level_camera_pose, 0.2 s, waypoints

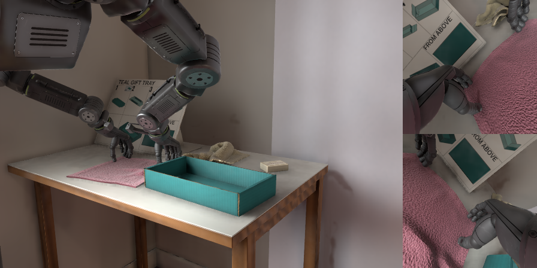R -121 327 1111, 0 100 0, 36 0 93, 45, tips 12 11 104, 17 68 105, 3 68 105, -11 68 102, -23 69 91. L -280 328 1213, 0 100 0, -65 0 -76, 45, tips 12 -10 104, 18 -68 105, 3 -68 105, -11 -68 102, -23 -69 92. Base. Camera 1082, 0 20 98, 100 1 0
R470582528500600500536500593045t500500500i500500500m500500500r500500500l500500500 L430582553500600500435500424045t500500500i500500500m500500500r500500500l500500500 B500500500

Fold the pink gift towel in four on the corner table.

R470583528500600500536500593038t500506500i500496500m500498500r500497500l500496500 L430583553500600500435500424016t502474495i500513499m500506499r500505500l500505500
